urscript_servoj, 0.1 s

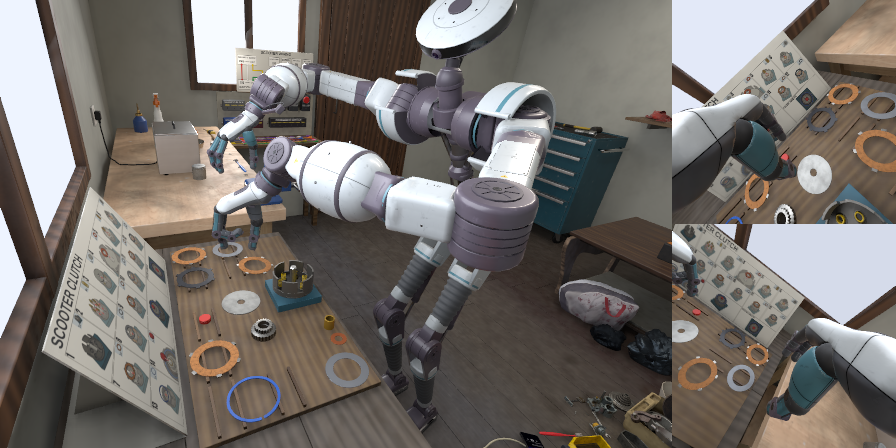R joints 145 82 -122 129 -115 63 -126, 600 -367 286, 0 1 -100, 100 0 0, 86, tips 22 5 153, 30 111 155, 6 112 154. L joints 104 34 -88 110 51 -67 57, 707 -43 196, 1 0 -100, -90 44 -1, 29, tips 21 -25 156, 24 -94 158, 8 -56 110. Torso joints 483. Base. Camera 953 734 647, -51 -74 -44, -84 53 8
servoj([2.5354, 1.4307, -2.1308, 2.2532, -2.0111, 1.0965, -2.2001]) # right
rq_move(71) # right
set_thumb([0.022, 0.005, 0.153]) # right
set_index([0.030, 0.111, 0.155]) # right
set_middle([0.006, 0.112, 0.154]) # right
servoj([1.8119, 0.5886, -1.5418, 1.9248, 0.8905, -1.1702, 0.9928]) # left
rq_move(193) # left
set_thumb([0.021, -0.025, 0.156]) # left
set_index([0.024, -0.094, 0.158]) # left
set_middle([0.008, -0.056, 0.110]) # left
set_torso([0.483])
set_base([0.000, 0.000, 0.0000])

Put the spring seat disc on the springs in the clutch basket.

rq_move(70) # right
rq_move(15) # left
set_thumb([0.022, 0.014, 0.152]) # left
set_index([0.030, -0.130, 0.153]) # left
set_middle([0.006, -0.127, 0.154]) # left
set_base([0.000, 0.000, -0.0002])
